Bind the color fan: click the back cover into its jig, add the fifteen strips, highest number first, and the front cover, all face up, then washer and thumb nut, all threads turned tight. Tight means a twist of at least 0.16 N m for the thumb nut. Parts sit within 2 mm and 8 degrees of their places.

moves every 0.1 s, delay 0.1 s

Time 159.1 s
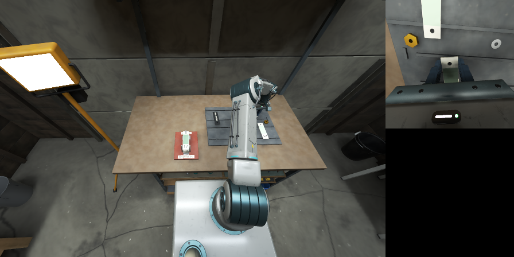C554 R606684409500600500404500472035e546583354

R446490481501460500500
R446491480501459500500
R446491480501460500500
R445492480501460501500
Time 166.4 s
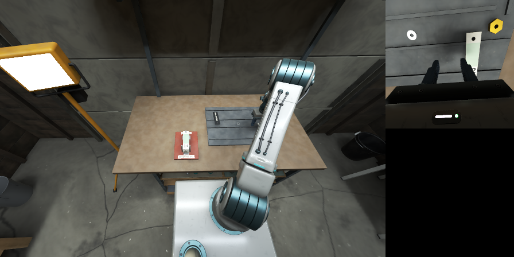C554 R610684387500600499600500502045e575564337

R526511504
R516507502
R508503501
hold
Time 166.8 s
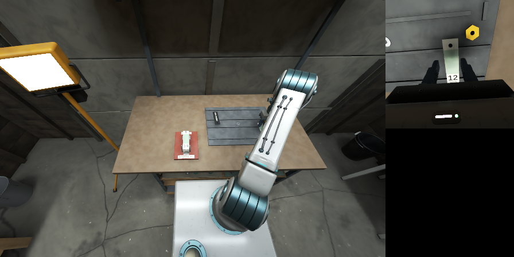C554 R620688388500600499600500503045e579570337

hold
R500499500500501500500
hold
hold
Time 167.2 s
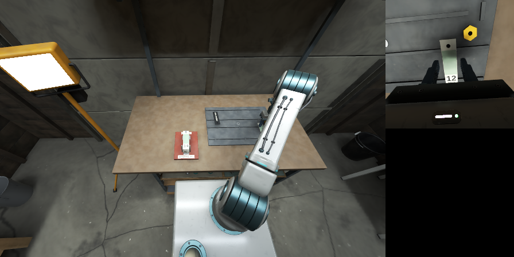C554 R621688388500600499600500502045e580570338

R499506508
R499512516
R498516519
R499514516
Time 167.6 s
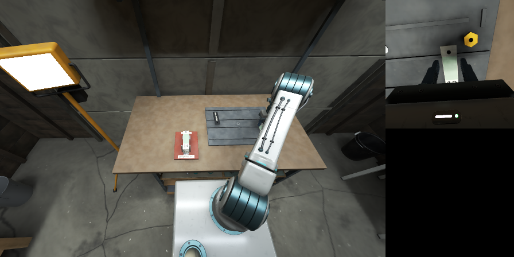C554 R620692393500600499600500502045e580575340

R500510510
R500507505
R500504502
hold
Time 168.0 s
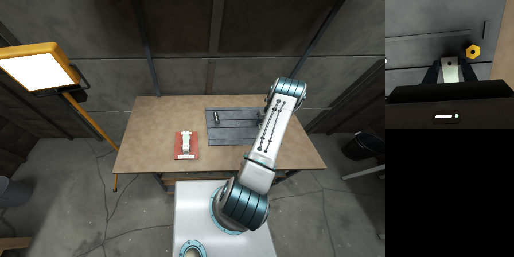C554 R620695396500600499600500502045e580579342

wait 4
R500500499
hold
hold
hold
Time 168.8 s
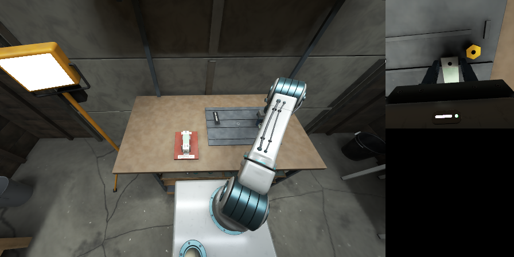C554 R620696395500600499600500502045e580579342

R501499500500500500485
hold
hold
hold
R499497500500500500494
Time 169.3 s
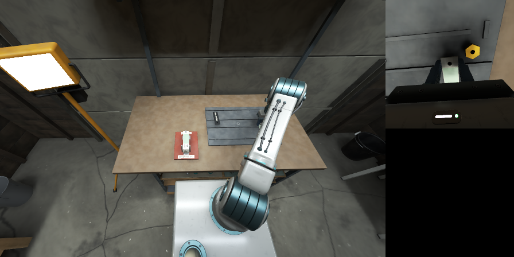C554 R621695395500600499600500502035e580579342

R499490500
R496480499
R491471497
R477470494
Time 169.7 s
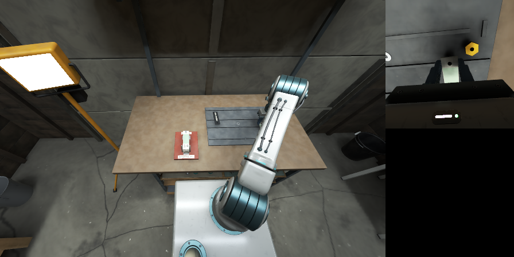C554 R619689395500600499600500502035e578574340

R459477491499500501500
R446486488
R442490487498500501500
R442492486
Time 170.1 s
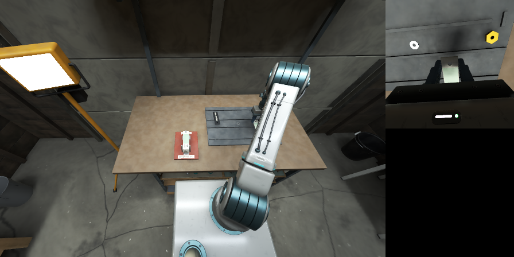C554 R600681391499600498600501502035e567561338

R441492486499500501500
R441492486499500502500
R442491486
R442492486498500501500
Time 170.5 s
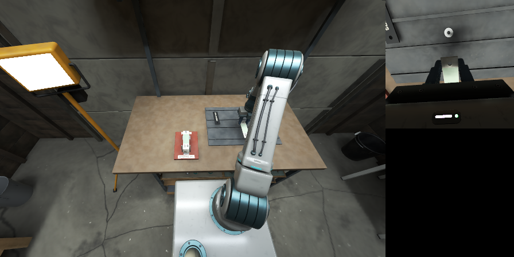C554 R577678385498600497600502501035e555552335

R442492487498500501500
R442492487
R443492486499500501500
R442492486499500501500
